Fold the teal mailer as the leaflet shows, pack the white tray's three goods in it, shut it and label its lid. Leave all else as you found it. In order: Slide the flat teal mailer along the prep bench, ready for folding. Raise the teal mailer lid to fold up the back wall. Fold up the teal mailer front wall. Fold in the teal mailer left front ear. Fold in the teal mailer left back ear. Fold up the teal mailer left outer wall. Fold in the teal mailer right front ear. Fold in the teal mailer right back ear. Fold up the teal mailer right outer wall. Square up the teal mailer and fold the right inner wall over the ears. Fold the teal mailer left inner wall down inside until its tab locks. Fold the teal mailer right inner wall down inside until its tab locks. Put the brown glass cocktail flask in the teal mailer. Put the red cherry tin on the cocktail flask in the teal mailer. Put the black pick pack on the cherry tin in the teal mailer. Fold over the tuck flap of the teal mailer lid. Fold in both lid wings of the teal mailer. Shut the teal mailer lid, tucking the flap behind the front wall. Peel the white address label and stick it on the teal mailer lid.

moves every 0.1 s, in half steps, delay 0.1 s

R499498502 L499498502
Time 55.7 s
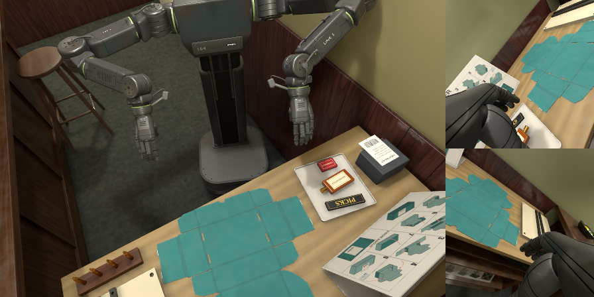C553 R424687392500600500508500400081t513490603i518589604m503590605r489590602l476588586e359640459 L537686398500600500492500600081t513510603i518411604m503411605r489410602l476412586e588618471

R499492502 L499492502
R499480502e501482498 L501480503e499482497
R501464503e501466498 L501464503e499466497
R501456503e501456496 L501456503e499456497
R501462504e501462496 L501462504e499462497
hold
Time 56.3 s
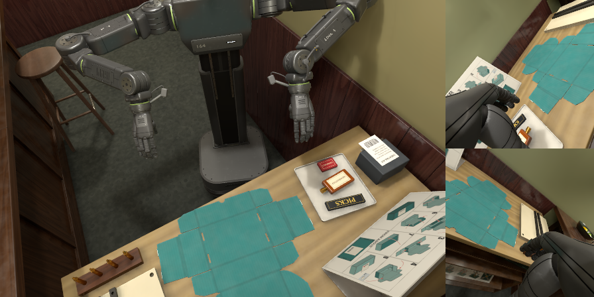C553 R424682392500600500508500400081t513490603i518589604m503590605r489590602l476588586e359636459 L537681398500600500492500600081t513510603i518411604m503411605r489410602l476412586e588614472

L499490502
hold
hold
hold
hold
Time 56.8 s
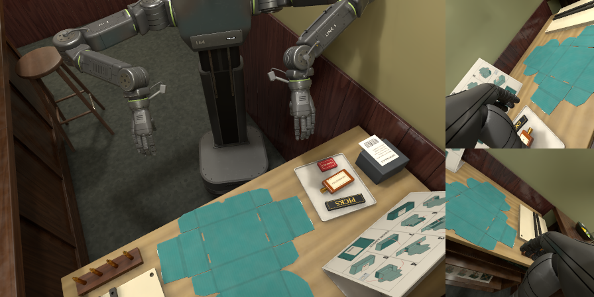C553 R424680392500600500508500400081t513490603i518589604m503590605r489590602l476588586e359633459 L537679398500600500492500600081t513510603i518411604m503411605r489410602l476412586e588611471

E495498
E476489
E453479
E440473
E448477
hold
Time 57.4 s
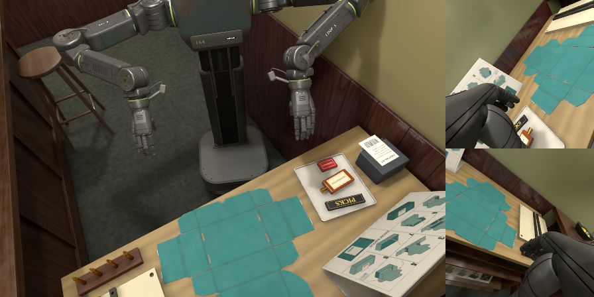C553 R424680392500600500508500400081t513490603i518589604m503590605r489590602l476588586e359633459 L537679398500600500492500600081t513510603i518411604m503411605r489410602l476412586e588611471

hold
hold
hold
hold
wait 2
B502497502
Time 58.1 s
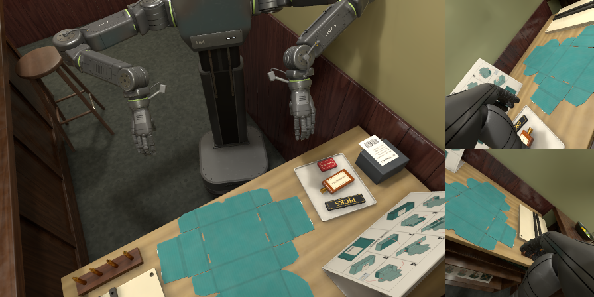C553 R424680392500600500508500400081t513490603i518589604m503590605r489590602l476588586e359633459 L537679398500600500492500600081t513510603i518411604m503411605r489410602l476412586e588611471

B507491508
B513482517
B520472526
B527463533
B533457539
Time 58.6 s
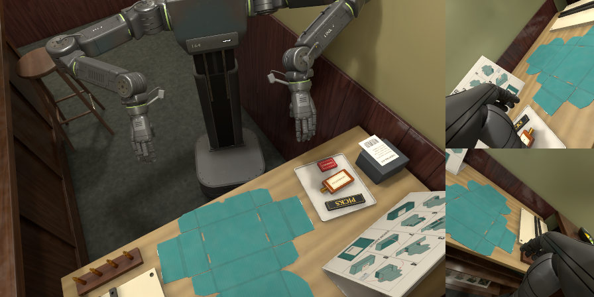C553 R424679383500600500514500401081t513490603i518589604m503590605r489590602l476588586e356633449 L537679395500600500486500599081t513510603i518411604m503411605r489410602l476412586e584611471

B537452543
B539448547
B541446550
B542446551
B541447549
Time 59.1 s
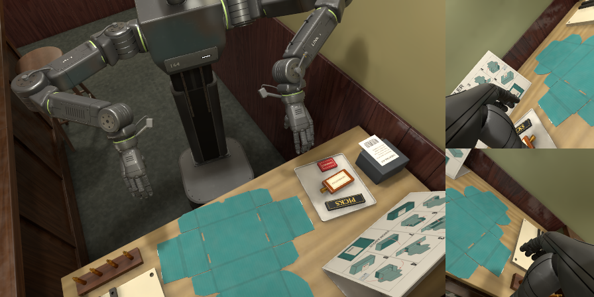C553 R424680353500600500530500405081t513490603i518589604m503590605r489590602l476588586e347633409 L533679384500600500470500595081t513510603i518411604m503411605r489410602l476412586e568611467

B539450546
B535454542
B531459537
B525466531
B518475523
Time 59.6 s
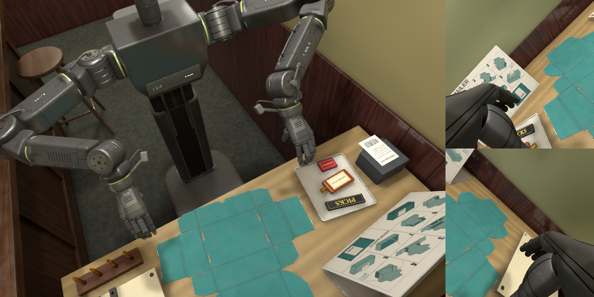C553 R429680325500600500544500410081t513490603i518589604m503590605r489590602l476588586e344633367 L532679373500600500456500590081t513510603i518411604m503411605r489410602l476412586e554611461

B511484514
B505493506
hold
hold
hold
